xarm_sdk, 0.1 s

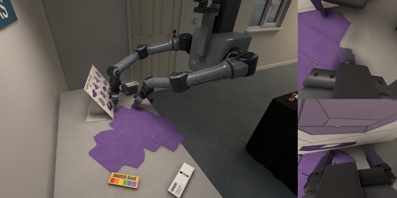R 603 -301 20, 8 -3 -100, -27 -96 1, 94. L 473 -244 20, 43 -35 -83, -65 -76 -2, 0. Base. Camera 825 726 760, -38 -75 -55, -90 44 2
right.set_servo_cartesian([603.0, -300.7, 19.8, 179.7, -4.7, -15.7])
right.set_gripper_position(845)
left.set_servo_cartesian([472.6, -244.4, 20.1, -178.9, -33.9, -41.4])
left.set_gripper_position(0)
base.move(0.0, 0.0, 0.0)

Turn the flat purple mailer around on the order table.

right.set_servo_cartesian([614.2, -309.5, 20.8, 179.4, -5.8, -14.2])
left.set_servo_cartesian([472.3, -244.1, 7.3, -179.1, -33.5, -41.2])
left.set_gripper_position(45)
base.move(0.1, -0.1, 0.0)
